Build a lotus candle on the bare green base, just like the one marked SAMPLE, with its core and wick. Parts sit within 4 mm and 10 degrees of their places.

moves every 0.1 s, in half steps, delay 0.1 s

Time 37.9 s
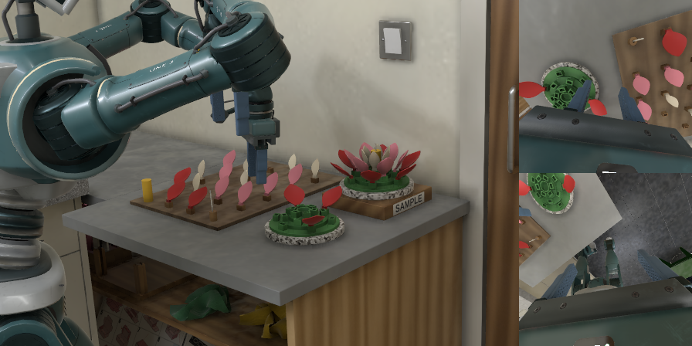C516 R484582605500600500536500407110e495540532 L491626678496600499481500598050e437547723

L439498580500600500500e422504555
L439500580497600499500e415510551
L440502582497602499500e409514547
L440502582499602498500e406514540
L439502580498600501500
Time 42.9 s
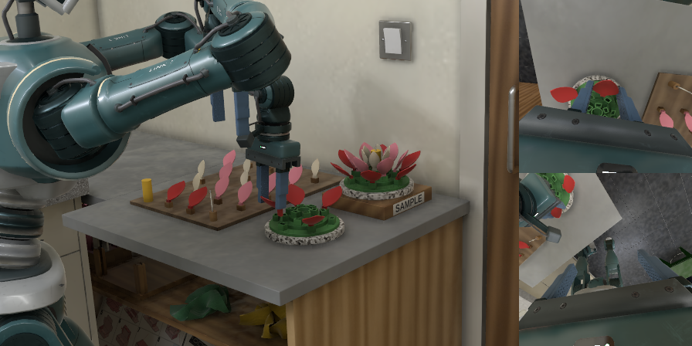C516 R484582605500600500536499407110e495540532 L499632648494600496436499577043e454554703

hold
L500500500
hold
hold
L501502502
L501506502499502498500
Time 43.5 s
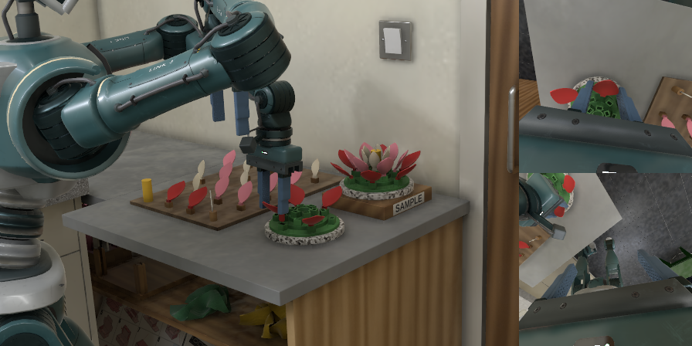C516 R484582605500600500536499407110e495540532 L500634647495600495434500575043e455556702

L500512500
L500516500
L500516500
L500516500
L500510500
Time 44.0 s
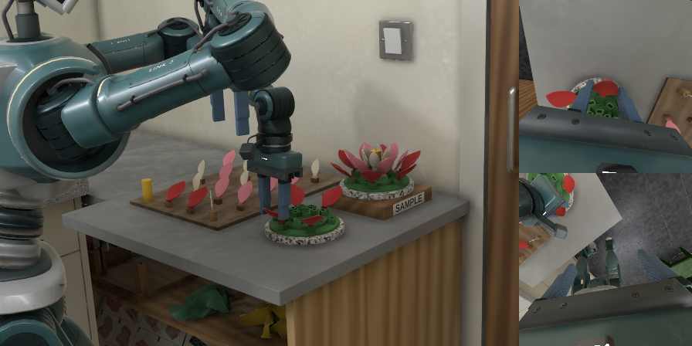C516 R484582605500600500536499407110e495540532 L500638647495600495435500576043e455558702

hold
hold
L500500500500500500510
L500500500500500500507
hold
hold
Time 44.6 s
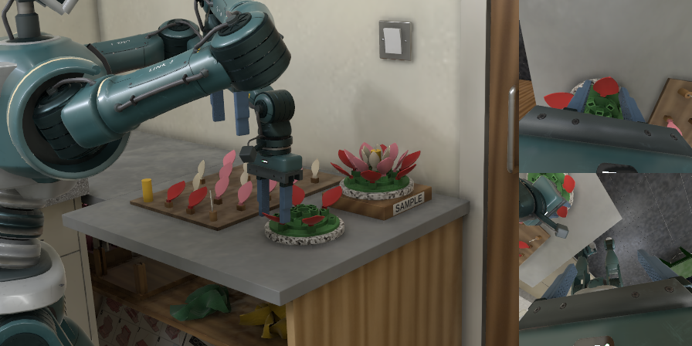C516 R484582605500600500536499407110e495540532 L500638647495600495435500576050e455558702

L500498500
L500492500
L500482500500502500500
L499468503500508500500
L494454507500520500500
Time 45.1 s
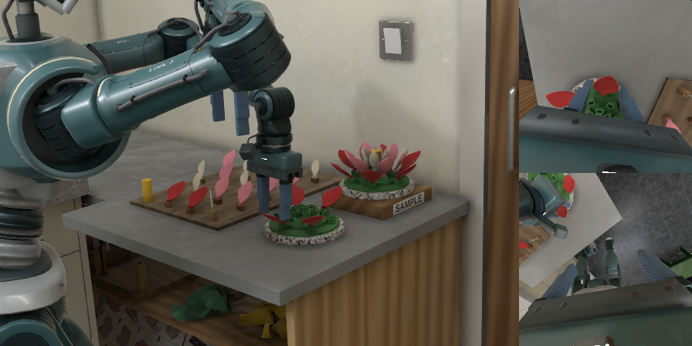C516 R484582605500600500536499407110e495540532 L500635647495600495436501577050e454556703

L484446518500546500500
L473444534502574499500
L460452548501592497500e464470547
L450464560499602498500e454476558
L444476567500604500500
